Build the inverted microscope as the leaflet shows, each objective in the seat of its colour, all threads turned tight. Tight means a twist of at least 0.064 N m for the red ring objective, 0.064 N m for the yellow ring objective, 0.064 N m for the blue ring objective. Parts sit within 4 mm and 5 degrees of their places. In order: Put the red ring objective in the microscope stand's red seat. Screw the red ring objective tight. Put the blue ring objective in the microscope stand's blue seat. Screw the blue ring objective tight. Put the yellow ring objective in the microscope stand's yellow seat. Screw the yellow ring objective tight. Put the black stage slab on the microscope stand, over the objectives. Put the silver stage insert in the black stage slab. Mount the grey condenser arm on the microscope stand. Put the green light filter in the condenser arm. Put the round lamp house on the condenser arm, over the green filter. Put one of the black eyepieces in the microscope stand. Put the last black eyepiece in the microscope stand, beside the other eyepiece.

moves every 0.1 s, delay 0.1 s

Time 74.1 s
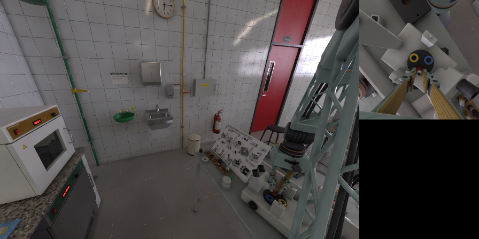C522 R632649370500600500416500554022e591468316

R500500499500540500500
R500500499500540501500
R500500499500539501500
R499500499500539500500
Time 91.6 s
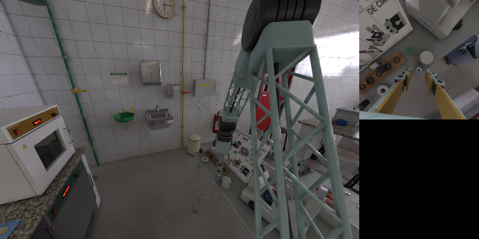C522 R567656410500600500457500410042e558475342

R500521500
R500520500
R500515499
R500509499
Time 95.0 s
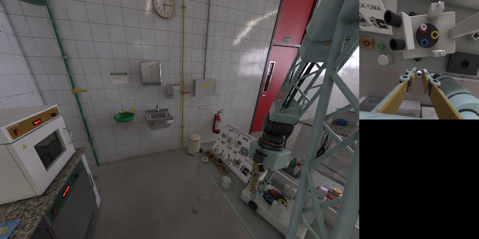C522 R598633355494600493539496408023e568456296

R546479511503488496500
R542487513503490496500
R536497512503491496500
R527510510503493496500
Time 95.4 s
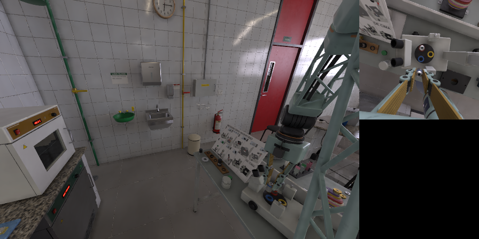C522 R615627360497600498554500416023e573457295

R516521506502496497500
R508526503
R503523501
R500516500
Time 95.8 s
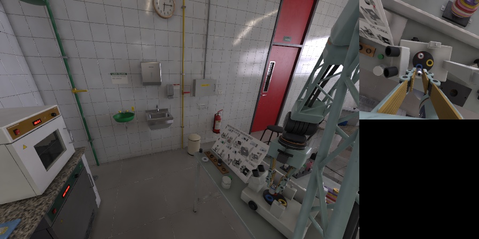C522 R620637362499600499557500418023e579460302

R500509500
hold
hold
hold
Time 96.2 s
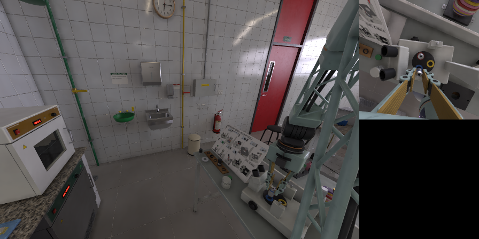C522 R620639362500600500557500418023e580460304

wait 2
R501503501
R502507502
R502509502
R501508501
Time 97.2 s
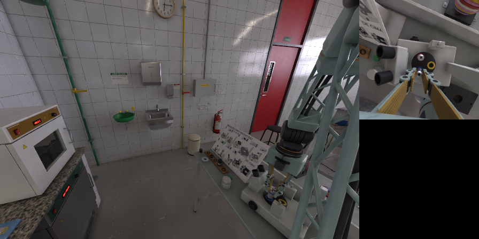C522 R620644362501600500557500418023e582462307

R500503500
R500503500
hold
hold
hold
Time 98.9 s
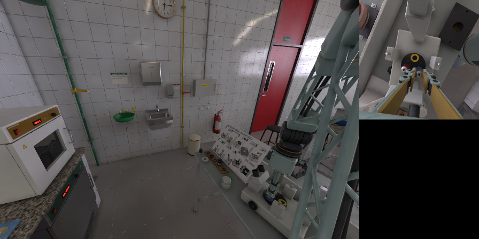C522 R620645362501600499413500451023e583462308

R501502501501540500500
R501502501501540500500
R501502502500541500500
R501502502500541500500
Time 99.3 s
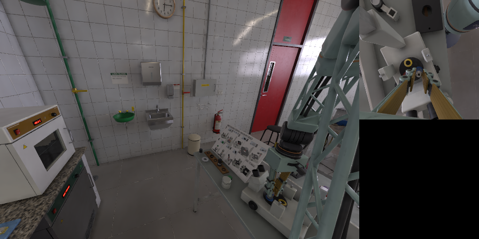C522 R620645362500600499401500511023e583463308

R501502502501541500500
R501502501501541499500
R501502501501540499500
R501502501500540500500
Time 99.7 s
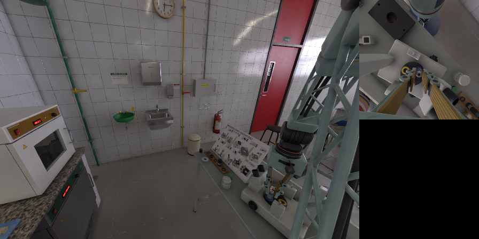C522 R620645362500600500426501567023e583462308

R502502501500541500500
R502502501500541500500
R502502501501540499500
R502502501501541499500
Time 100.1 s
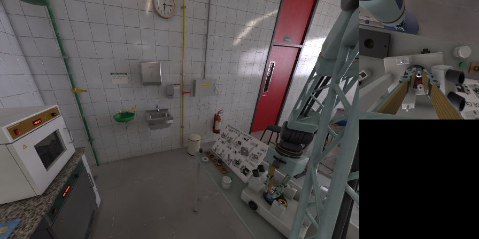C522 R620645362500600500471500596023e583463308

R502501501500541499500
R502501501500540500500
R502501500500540500500
R502501500500541500500
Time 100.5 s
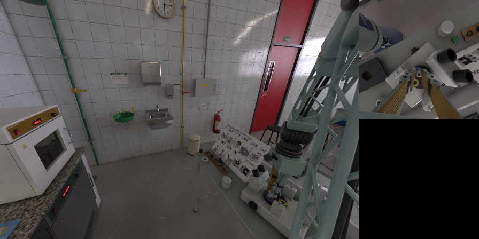C522 R620645362500600500539500592023e583463308

R502501500500541499500
R502501500500541499500
R501501500500540499500
R501501500500540499500
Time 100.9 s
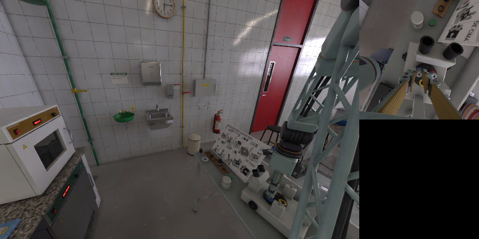C522 R620645363500600500586500552023e583463308

R501501500500541499500
R501501500500541500500
R501501499501539500500
R501501499500531499500
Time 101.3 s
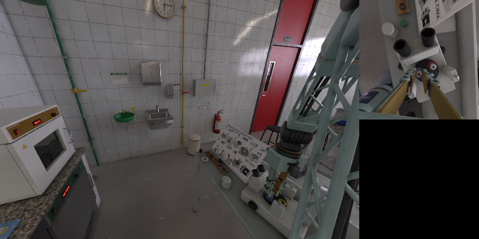C522 R620645362500600500600500493023e583463308

R501501500500522500510
R501501500500513500506
R501501500500504500500
R500501500499486500500
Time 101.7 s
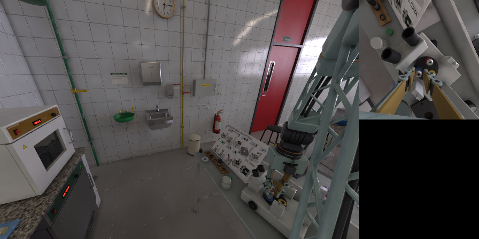C522 R620645363500600500596500472029e583463308

R500500500499468499500
R499500500500460499500
R500500500500460500500
R501500500500460500500
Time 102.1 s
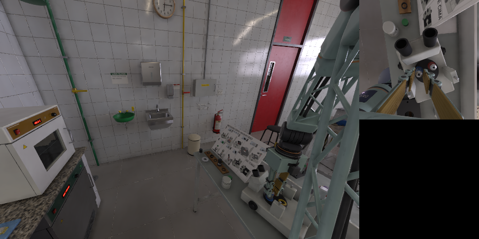C522 R620646363501600500597499526029e583463308

R500500500500460500500
R500500500500460500500
R500500500500460500500
R500500500500460500500
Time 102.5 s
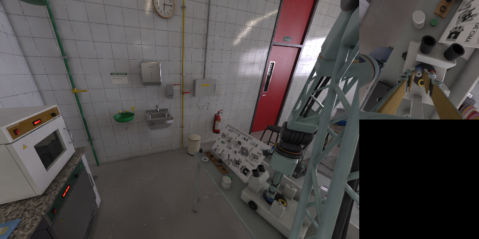C522 R620646362500600500563500578029e583463308

R500500500500461500500
R500501500499461500500
R500500500499460500500
R500500500500460500500
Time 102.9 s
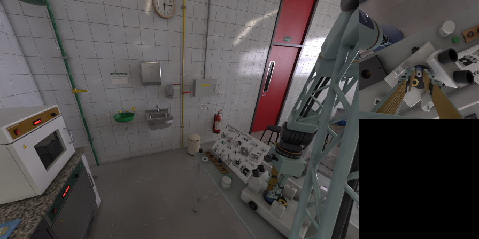C522 R620646362500600500506500600029e583463308

R500500500500460500500
R500500500500460500500
R500500500500460500500
R500500500500460500500
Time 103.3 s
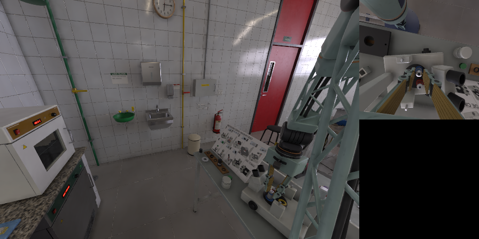C522 R620646362500600500447500585029e583463308

R500500500500460500500
R500500500500460500500
R500500500500461500500
R500500500500460500500
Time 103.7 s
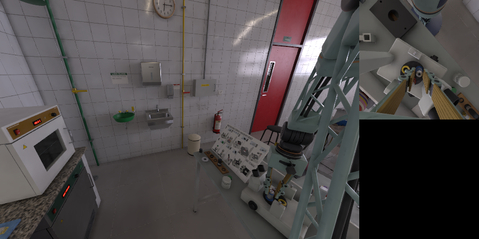C522 R620646363500600500407500538029e583463308

R500500500500460500500
R500500500500460499500
R500500500500460499500
R500500500499460500500
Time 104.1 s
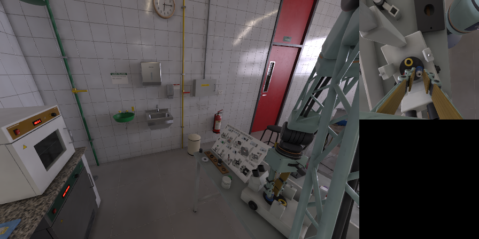C522 R620646362501600500403501476029e583463308

R500500500499461500500
R500500500500461500500
R500500499500460500500
R500500500500460500500
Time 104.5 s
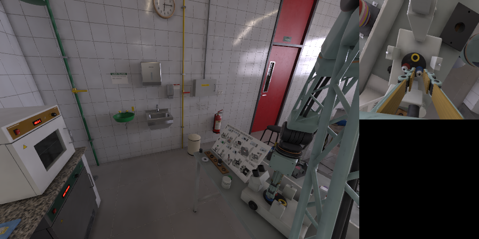C522 R620646362500600500434500425029e583463308

R500500501500462500500
R500500500500469500500
R500500500500479500485
R500500500500488500500
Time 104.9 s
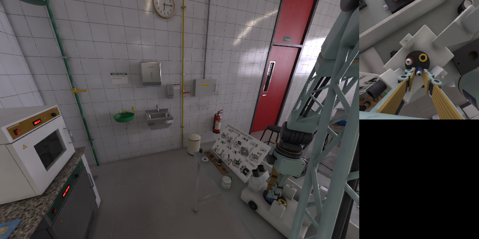C522 R620646362500600500476500403029e583463308

R500500500500494500500
hold
hold
R500500501500500500500
hold
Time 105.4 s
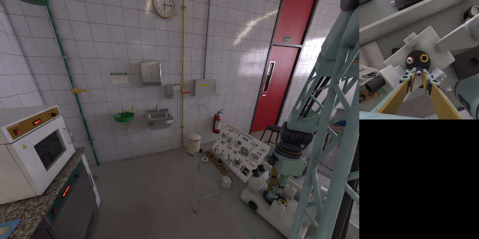C522 R620646362500600500482500402022e583463309

hold
R500500500500517500500
R500500500500535500500
R500500501500541500500
R500500501500540500500
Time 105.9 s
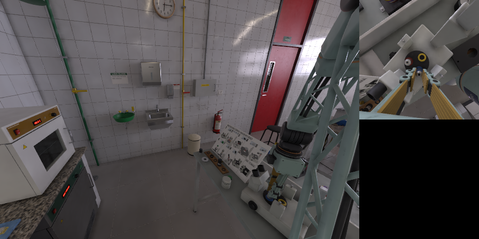C522 R620646362500600500450500414022e583463309

R500500501501539500500
R501500501501540500500
R501500501500540500500
R501500501500540500500
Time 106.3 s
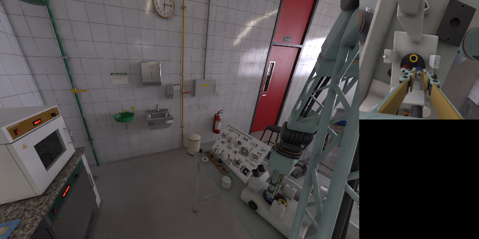C522 R620646362500600500409500459022e583463309

R501500501501540500500
R501500501501540500500
R501500501500540499500
R501500501500540499500
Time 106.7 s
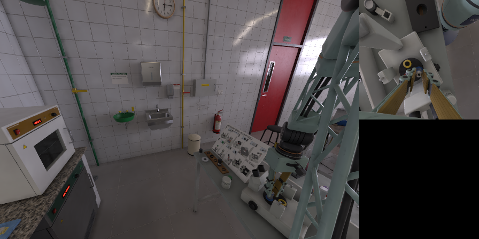C522 R620646362500600500402500519022e583463308

R501500501501540500500
R501500501501540500500
R501500501500540500500
R501500501500540500500
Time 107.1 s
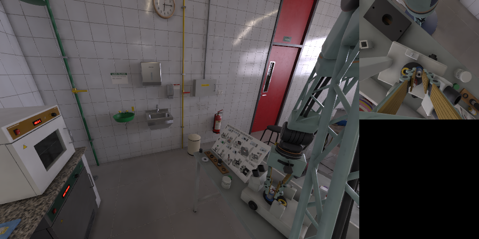C522 R620646362500600500431500573022e583463308

R501500501500540499500
R501500501500540499500
R501500501501540500500
R502500501501540500500
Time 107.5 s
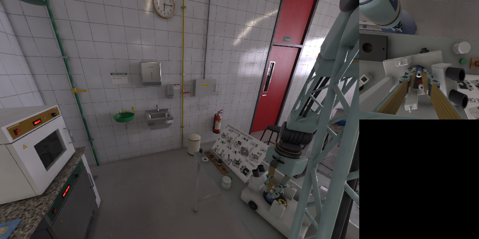C522 R620646362500600500487500599022e583463308

R502500500500540499500
R501500500500540499500
R501500500500540500500
R501500500501540500500
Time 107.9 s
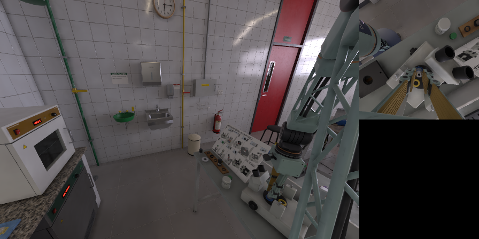C522 R620646362500600500547500588022e583463309

R501500500501540499500
R501500500500540499500
R501500500500540500500
R501499500500540500500
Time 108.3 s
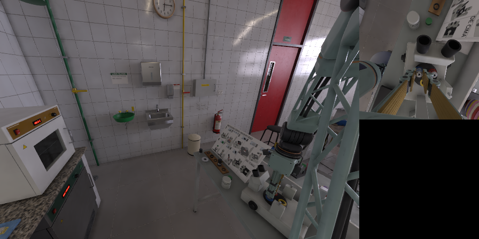C522 R620646362500600500590500544022e583463308

R501499500500540500500
R501499500500539500500
R501499500500531500500
R501499500500521500510
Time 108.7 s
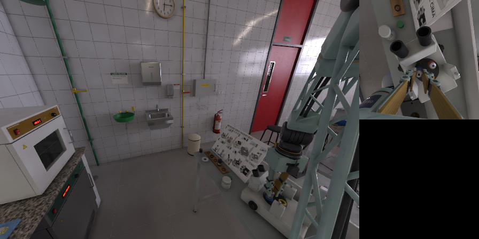C522 R620646362500600500599500486022e583463309

R501499500500512500506
R501499500500503500500
R500499500500485500500
R500500500500468500500
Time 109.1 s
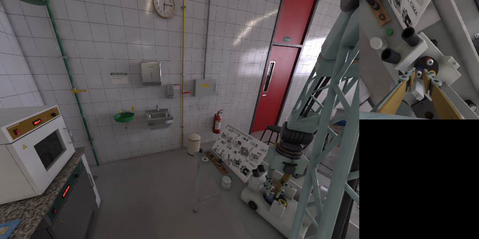C522 R620645363500600500597500475029e583463308

R500501500500461500500
R500501500500460500500
R500500500500460500500
R500499500500460500500
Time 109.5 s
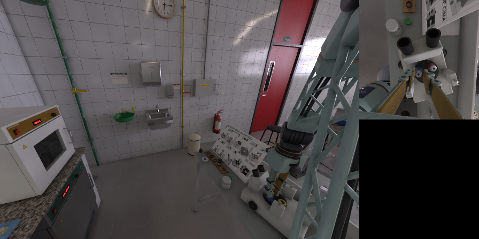C522 R620646363500600500594500533029e583463309

R500500500500460500500
R500500500500460500500
R500500500500460500500
R500500500500460500500
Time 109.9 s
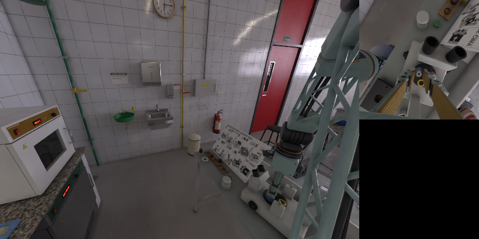C522 R620646363500600500557500582029e583463308

R500500500500460500500
R500500500500460500500
R500500500500460500500
R500500500500460500500
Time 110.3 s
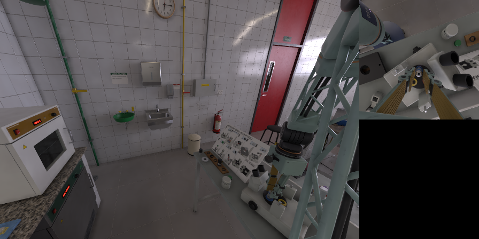C522 R620645363500600500498500600029e583463308

R500500500500460500500
R500500500500460500500
R500500500500460500500
R500500500500461500500
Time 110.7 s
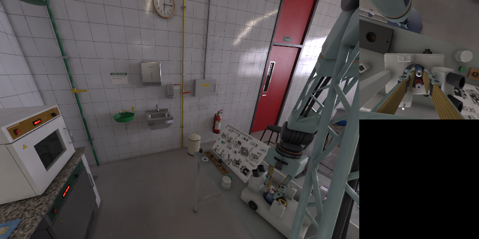C522 R620646363500600500440500580029e583463308

R500500500500461499500
R500500500500460499500
R500500500500460500500
R500500500499460500500
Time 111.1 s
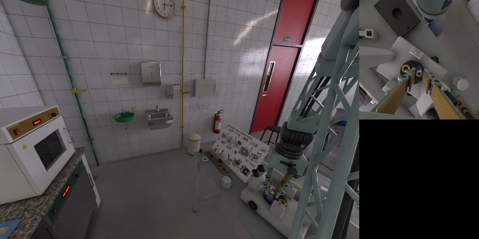C522 R620645363500600500405500530029e583463308

R500500500499460500500
R500500500500460500500
R500500500500460500500
R500500500500461500500
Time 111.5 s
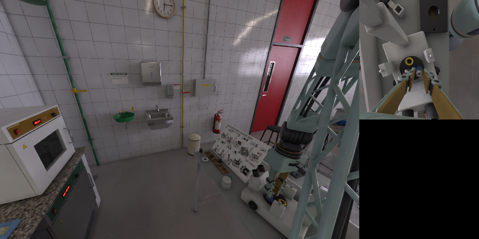C522 R620646363500600500405500469029e583463308

R500500500500461500500
R500500500500460500500
R500500500500460500500
R500500500500462500500
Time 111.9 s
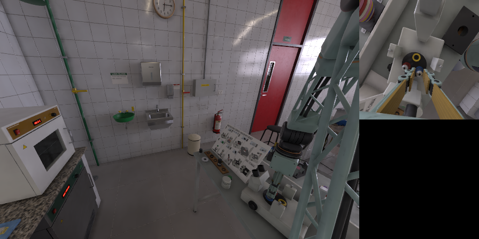C522 R620645363500600500441500420029e583463308

R500500500500470500500
R500500500500479500486
R500500500500487500500
R500500500500494500500
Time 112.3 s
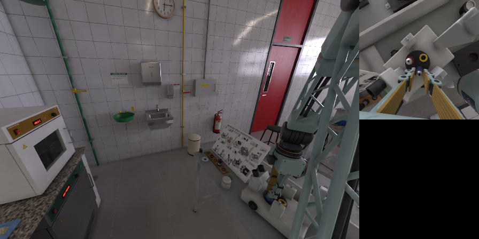C522 R620646362500600500479500402023e583463308

R500500501500498500500
hold
hold
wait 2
R500500501500518500500
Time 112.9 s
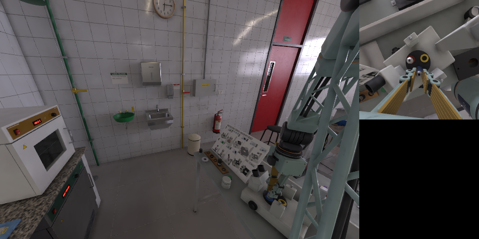C522 R620646362500600500482500402023e583463308

R500500501500535500500
R500500501500541500500
R500500501500541500500
R500500501500541500500
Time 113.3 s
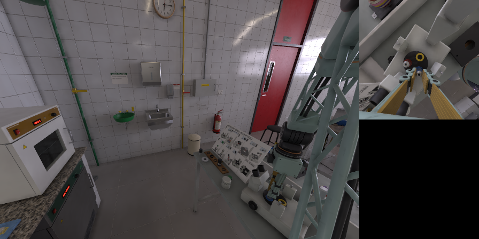C522 R620646362500600500438500422023e583463308

R500500501500541500500
R500500501500541500500
R501500501501541500500
R501500501501541500500
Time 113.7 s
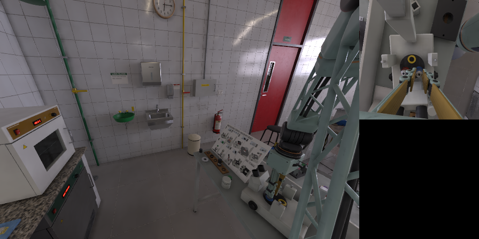C522 R620646362500600500404500472023e583463308

R501500501500541500500
R501500501500541499500
R501500501500541500500
R501500501501541500500
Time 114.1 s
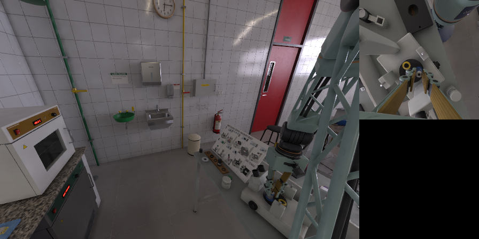C522 R620646362500600500406500533023e583463309

R501500501501541499500
R501500501500541499500
R501500501500541500500
R502500501500541500500
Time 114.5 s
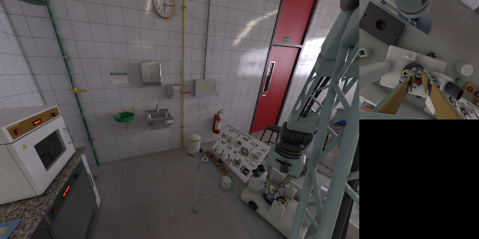C522 R620646362500600500443500582023e583463309

R502500501501541499500
R501500501501541499500
R501500501500541499500
R502500501500541500500
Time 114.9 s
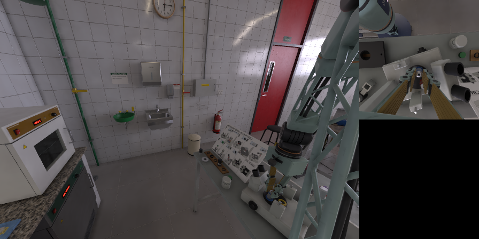C522 R620646362501600500501500600023e583463309

R502500500501541500500
R502500500501541500500
R501500500500541499500
R501500500500541499500
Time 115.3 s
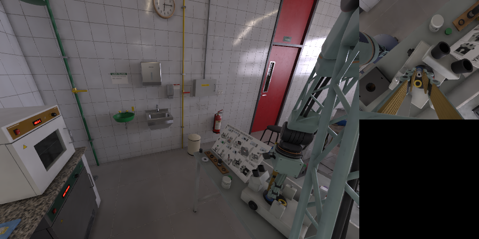C522 R620646362500600500559500581023e583463309

R501500500500541499500
R501499500501541500500
R501499500501541500500
R501499500500541500500
